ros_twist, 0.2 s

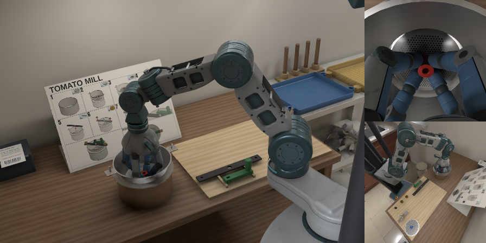R 561 233 75, 0 0 -100, 82 57 0, 18, tips 0 -18 157, 19 0 157, 0 19 158, -18 0 157. Camera -303 773 861, 66 -54 -52, -66 -75 -6

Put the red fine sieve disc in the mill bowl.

twist: {linear: {x: 0.000, y: 0.000, z: 0.000}, angular: {x: 0.00, y: 0.00, z: 0.00}}
gripper: {position: 0.026}
thumb: {thumb_x: 0.000, thumb_y: -0.026, thumb_z: 0.003}
index: {index_x: 0.027, index_y: 0.000, index_z: 0.004}
middle: {middle_x: 0.000, middle_y: 0.028, middle_z: 0.000}
ring: {ring_x: -0.028, ring_y: 0.000, ring_z: 0.000}
